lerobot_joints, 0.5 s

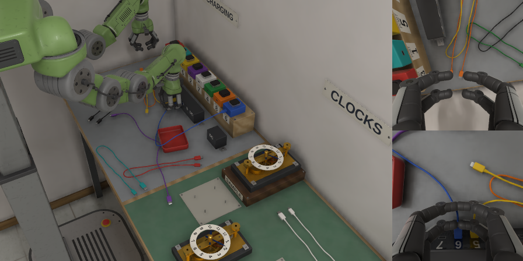R joints -35 41 8 38 146 115 87, 511 124 823, -13 0 -99, 0 100 0, 0, tips 18 -4 131, 18 5 131, -18 7 130, -18 -7 130. L joints 24 15 44 54 119 149 83, 538 406 950, 0 0 -100, -98 20 0, 16, tips 18 16 131, 18 -16 131, -18 -16 130, -18 16 131. Torso joints 746. Base. Camera -67 -1144 1966, 36 64 -68, 87 -49 -1
{"right_j1.pos": -34.6, "right_j2.pos": 40.9, "right_j3.pos": 8.5, "right_j4.pos": 37.8, "right_j5.pos": 146.4, "right_j6.pos": 114.6, "right_j7.pos": 86.9, "right_grip.pos": 0, "right_thumb_x.pos": 18.4, "right_thumb_y.pos": -4.3, "right_thumb_z.pos": 130.6, "right_index_x.pos": 18.4, "right_index_y.pos": 4.6, "right_index_z.pos": 131.3, "right_middle_x.pos": -18.4, "right_middle_y.pos": 7.3, "right_middle_z.pos": 129.9, "right_ring_x.pos": -18.4, "right_ring_y.pos": -7.2, "right_ring_z.pos": 129.9, "left_j1.pos": 24.2, "left_j2.pos": 15.2, "left_j3.pos": 44.4, "left_j4.pos": 53.5, "left_j5.pos": 119.0, "left_j6.pos": 148.8, "left_j7.pos": 83.5, "left_grip.pos": 13, "left_thumb_x.pos": 18.4, "left_thumb_y.pos": 16.3, "left_thumb_z.pos": 130.5, "left_index_x.pos": 18.4, "left_index_y.pos": -15.6, "left_index_z.pos": 130.9, "left_middle_x.pos": -18.4, "left_middle_y.pos": -16.5, "left_middle_z.pos": 130.2, "left_ring_x.pos": -18.4, "left_ring_y.pos": 15.7, "left_ring_z.pos": 130.6, "t1.pos": 746.1, "forward.pos": 0.0, "left.pos": 0.0, "turn_left.pos": 0.0}

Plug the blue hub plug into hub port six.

{"right_j1.pos": -34.0, "right_j2.pos": 44.4, "right_j3.pos": 6.4, "right_j4.pos": 35.2, "right_j5.pos": 147.3, "right_j6.pos": 112.2, "right_j7.pos": 87.5, "right_grip.pos": 0, "right_thumb_x.pos": 18.4, "right_thumb_y.pos": 19.1, "right_thumb_z.pos": 109.1, "right_index_x.pos": 18.4, "right_index_y.pos": -30.5, "right_index_z.pos": 95.8, "right_middle_x.pos": -18.4, "right_middle_y.pos": -24.1, "right_middle_z.pos": 99.9, "right_ring_x.pos": -18.4, "right_ring_y.pos": 24.8, "right_ring_z.pos": 98.9, "left_j1.pos": 24.0, "left_j2.pos": 15.9, "left_j3.pos": 43.5, "left_j4.pos": 53.4, "left_j5.pos": 119.4, "left_j6.pos": 148.2, "left_j7.pos": 84.1, "left_grip.pos": 12, "left_thumb_x.pos": 18.4, "left_thumb_y.pos": 16.3, "left_thumb_z.pos": 131.0, "left_index_x.pos": 18.4, "left_index_y.pos": -15.7, "left_index_z.pos": 130.8, "left_middle_x.pos": -18.4, "left_middle_y.pos": -16.3, "left_middle_z.pos": 130.1, "left_ring_x.pos": -18.4, "left_ring_y.pos": 16.1, "left_ring_z.pos": 130.0, "t1.pos": 746.1, "forward.pos": -0.1, "left.pos": 0.0, "turn_left.pos": 0.0}
